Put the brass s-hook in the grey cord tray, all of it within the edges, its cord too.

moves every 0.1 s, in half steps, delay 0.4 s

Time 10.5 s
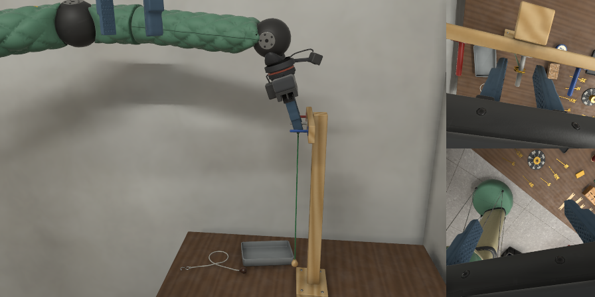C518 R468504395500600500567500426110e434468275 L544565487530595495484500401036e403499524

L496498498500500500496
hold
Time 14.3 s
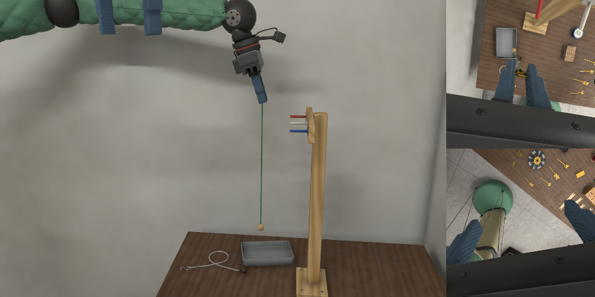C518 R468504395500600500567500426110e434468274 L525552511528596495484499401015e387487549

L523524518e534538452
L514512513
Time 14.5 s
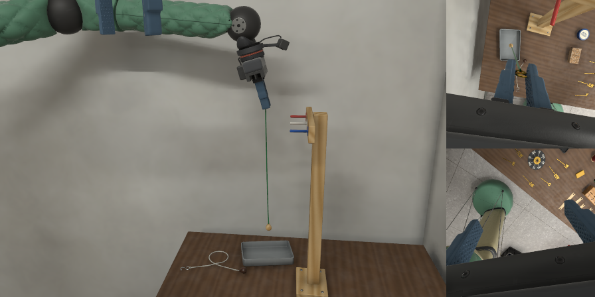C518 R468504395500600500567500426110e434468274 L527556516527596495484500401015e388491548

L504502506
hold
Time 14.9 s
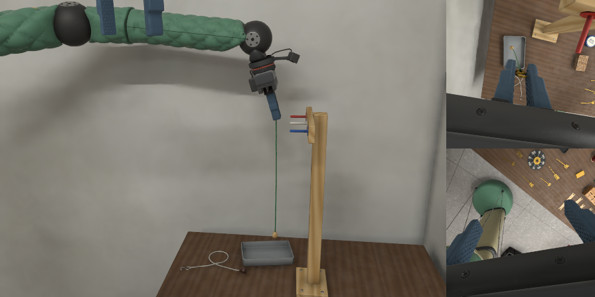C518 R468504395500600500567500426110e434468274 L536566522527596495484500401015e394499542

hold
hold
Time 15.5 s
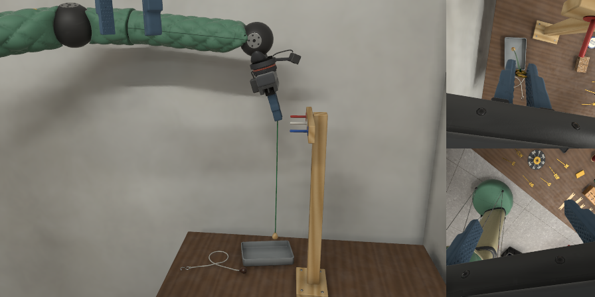C518 R468504395500600500567500426110e434468274 L536566522527596496484500401015e395500541

hold
hold
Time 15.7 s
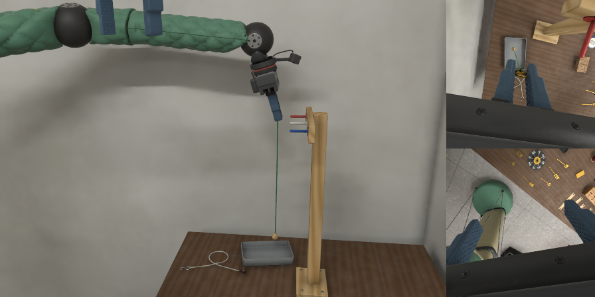C518 R468504395500600500567500426110e434468274 L536566522527596496484500401015e395500541

hold
hold
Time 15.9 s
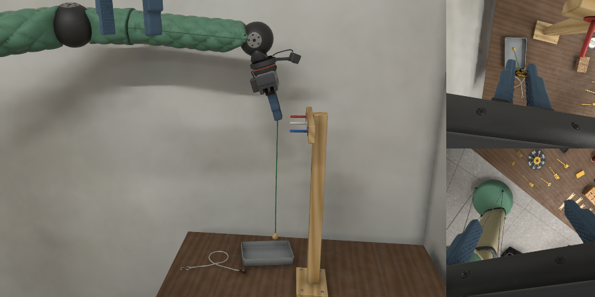C518 R468504395500600500567500426110e434468274 L536566522527596496484500401015e394500541

L495516502
L495540502
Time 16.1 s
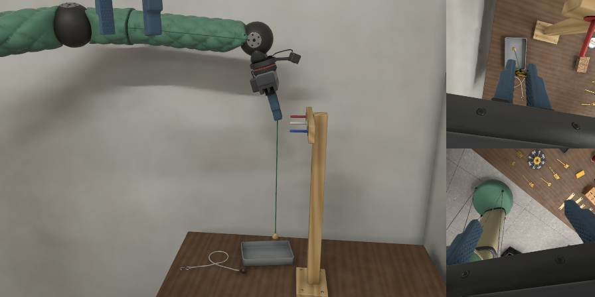C518 R468504395500600500567500426110e434468274 L536566522527596496484500401015e394500541

L495556502
L494562499e519546474
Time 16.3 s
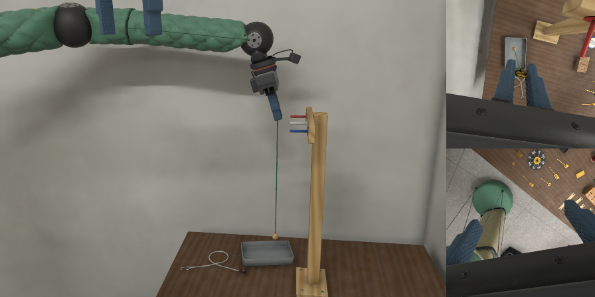C518 R468504395500600500567500426110e434468274 L536566522527596496484500401015e394500541

L485568486
L470570474
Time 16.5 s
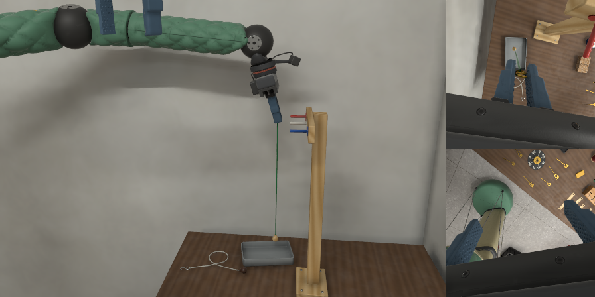C518 R468504395500600500567500426110e434468274 L536569522527596496484500401015e395501541

L451572478
L439572488e483536525
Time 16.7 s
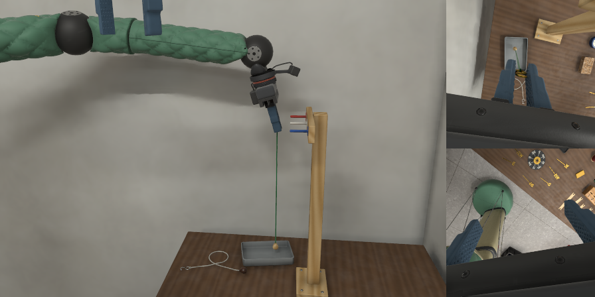C518 R468504395500600500567500426110e434468274 L536576522527596495484500401015e395505541

L441570507e483534525
L451572519e489542514
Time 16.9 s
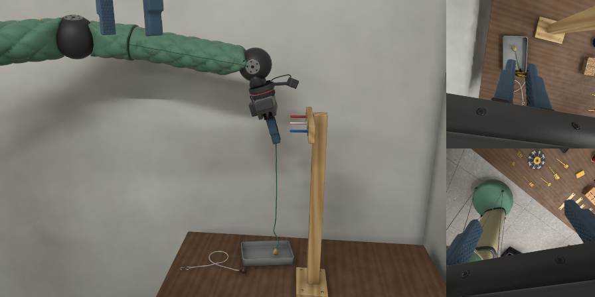C518 R468504395500600500567500426110e434468274 L534584520527596496484500401015e395508542

L472576526
L499576530
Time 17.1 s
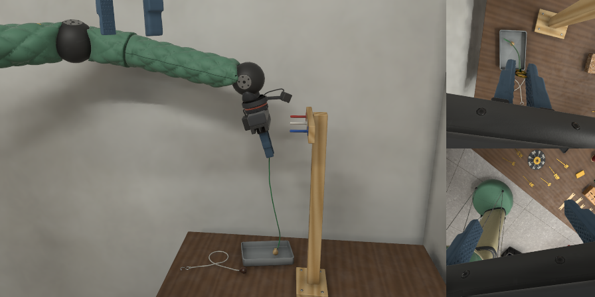C518 R468504395500600500567500426110e434468274 L529593518527596496484501401015e392511546

L525576526
L546572515e547584421
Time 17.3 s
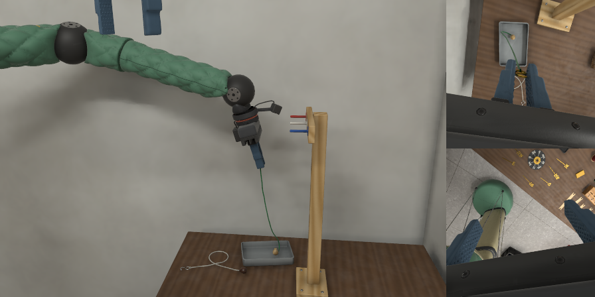C518 R468504395500600500567500426110e434468274 L523601520527596496484500401015e389512551

L553570501e559582395
L552570489
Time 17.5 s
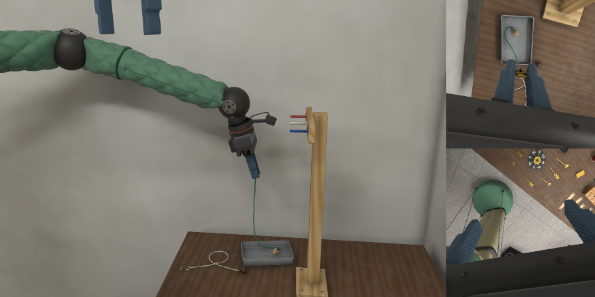C518 R468504395500600500567500426110e434468274 L521610523527596495484500401015e387517553

L535568477
L511572468
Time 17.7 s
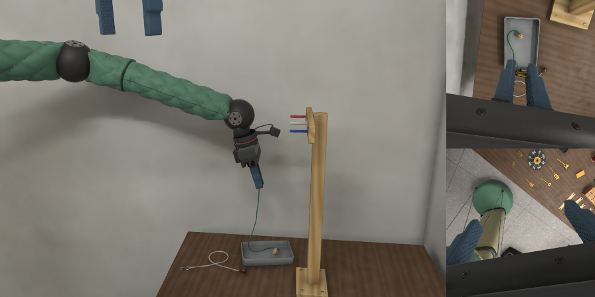C518 R468504395500600500567500426110e434468274 L525619525526596495484499401015e389525549

L483568472
L460572476e497548479
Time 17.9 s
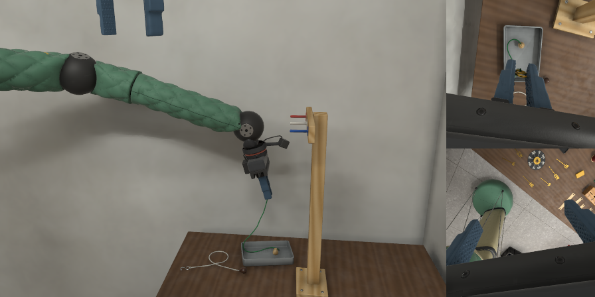C518 R468504395500600500567500426110e434468274 L532627525526596495484499401015e394533541

R494496504 L447572490e487540500
L445570500e482544505
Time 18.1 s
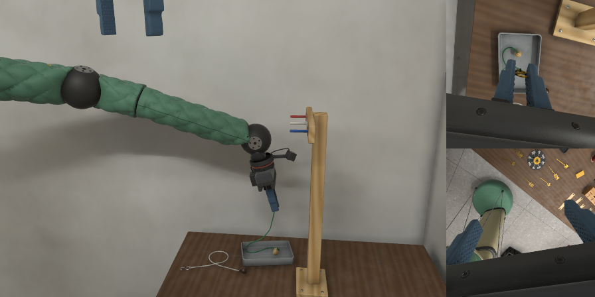C518 R468504395500600500567500426110e434468274 L535634523526596495484499401015e399541530

L455572511e486556489
L472568517e497562465
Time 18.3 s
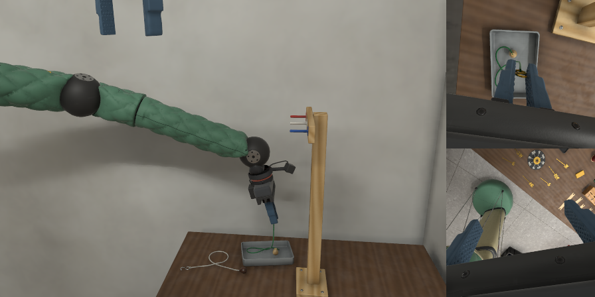C518 R468504395500600500567500426110e434468275 L534642520527596496484500401015e398546528

R497498496 L485556513e504558451
R497498496 L494536504e510548447
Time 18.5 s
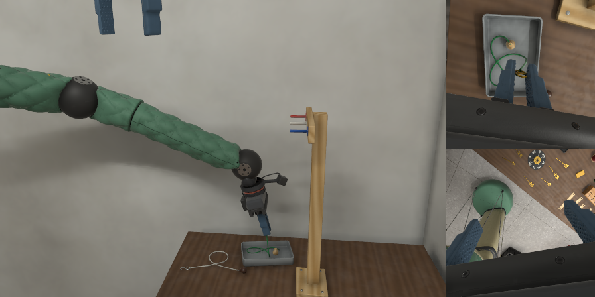C518 R468504395500600500567500426110e434468275 L527653519527596496484500401015e396548532

L496516498e509532453
Le509520462
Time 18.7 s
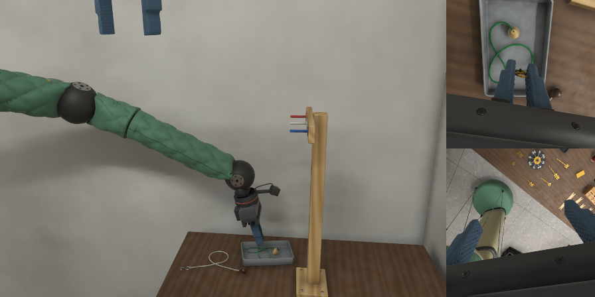C518 R468504395500600500567500426110e434468275 L524659520527596495484500401015e393552534

L495494502
hold
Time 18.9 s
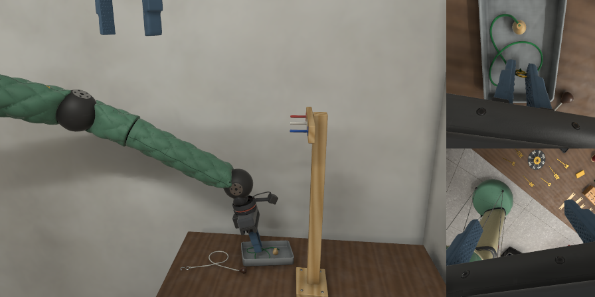C518 R468504395500600500567500426110e434468274 L523668522527596495484500401015e393557532

hold
L496498498
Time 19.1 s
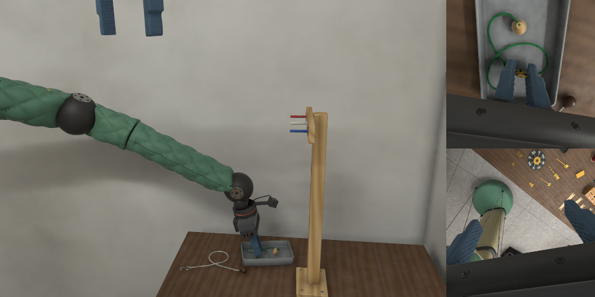C518 R468504395500600500567500426110e434468274 L523669521527596496484500401015e393559530

L496502498500500500516
hold
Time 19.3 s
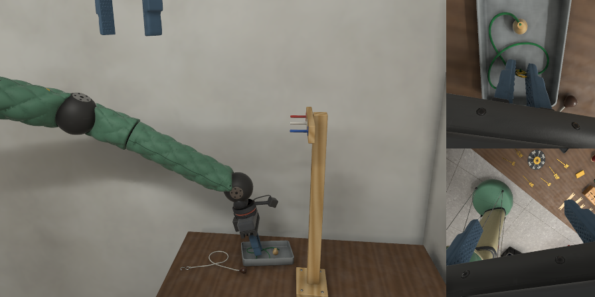C518 R468504395500600500567500426110e434468274 L523669522527596496484500401015e393559530

L496496500
R495496502
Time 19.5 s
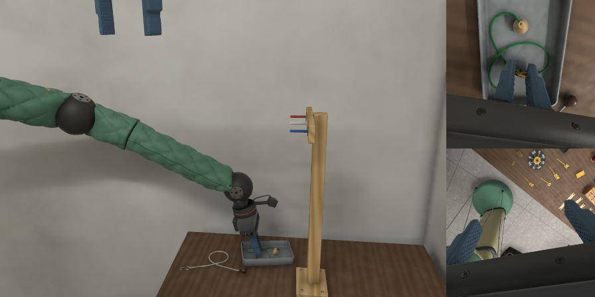C518 R468504395500600500567500426110e434468274 L523669522527596496484500401015e393559530

L493492501
L493480501
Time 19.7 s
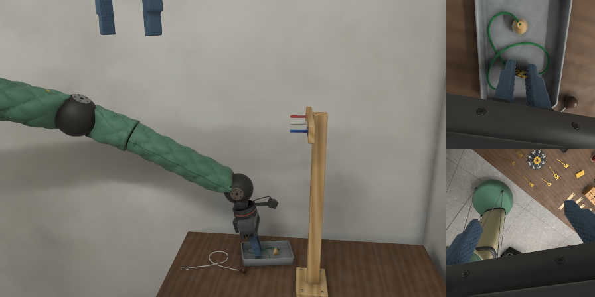C518 R468504395500600500567500426110e434468274 L523670521527596495484500401026e393560529

L490464502501500498513
L484438501
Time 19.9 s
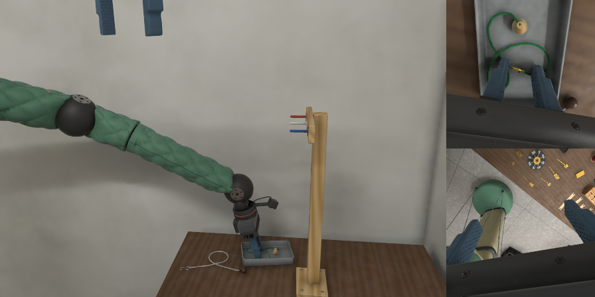C518 R468504395500600500567500426110e434468274 L523670521527596495484500401031e393560529

L475416501e493446543
L467402504e488432552
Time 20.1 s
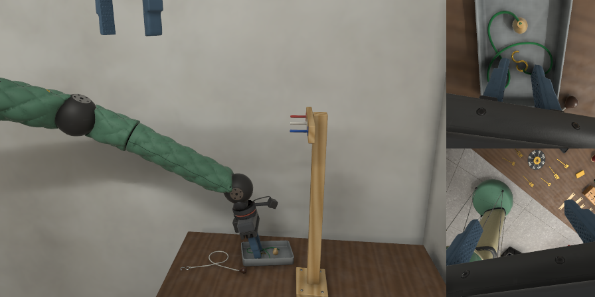C518 R468504395500600500567500426110e434468275 L522670522527596495484500401031e393560530

L462400504e485434550
L462410506e482446542
